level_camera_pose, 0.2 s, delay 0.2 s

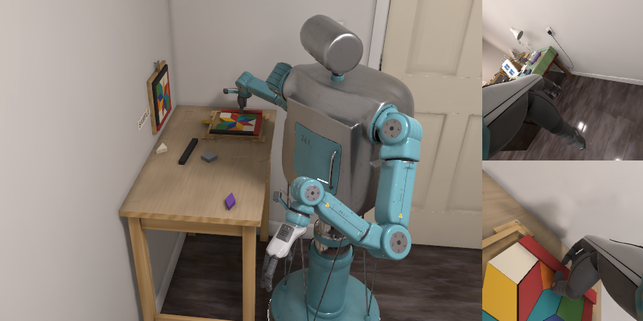R -2 1025 2093, -5 100 -2, 8 3 100, 10, tips 18 29 107, 18 63 108, 6 45 63. L 90 904 924, 0 100 0, 56 0 83, 96, tips 15 12 123, 21 -106 124, 4 -106 125. Base. Camera 1052, 0 53 85, 100 0 0
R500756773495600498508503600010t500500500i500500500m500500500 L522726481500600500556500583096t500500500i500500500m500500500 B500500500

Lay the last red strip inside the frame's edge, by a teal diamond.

R499757773495600498508503600013t500497501i500503500
